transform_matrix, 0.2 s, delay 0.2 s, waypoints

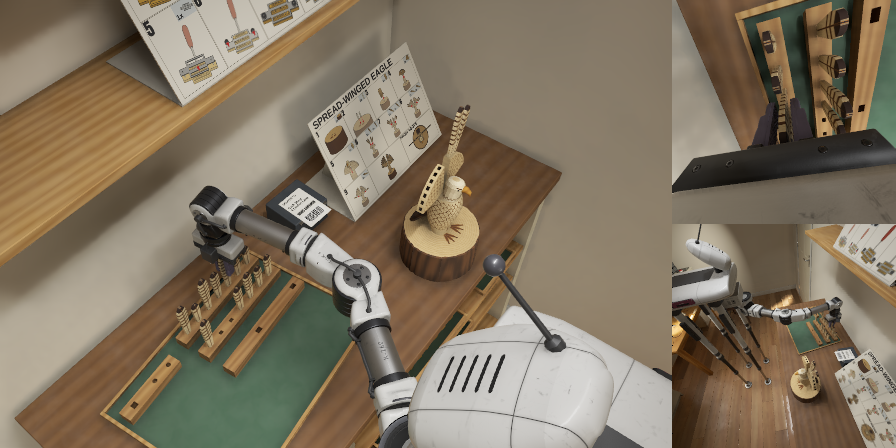R 885 -201 950, 0 0 -100, -99 -12 0, 18. Base. Camera 123 341 2209, 39 -49 -78, -79 -61 -1
matrix: 0.117 -0.993 0.002 0.885 -0.993 -0.117 -0.003 -0.201 0.003 -0.002 -1.000 0.950; gripper: 0.018
base: 0.000 0.000 0.000

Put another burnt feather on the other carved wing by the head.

matrix: 0.105 -0.994 0.010 0.885 -0.994 -0.105 0.006 -0.200 -0.005 -0.011 -1.000 0.951; gripper: 0.000
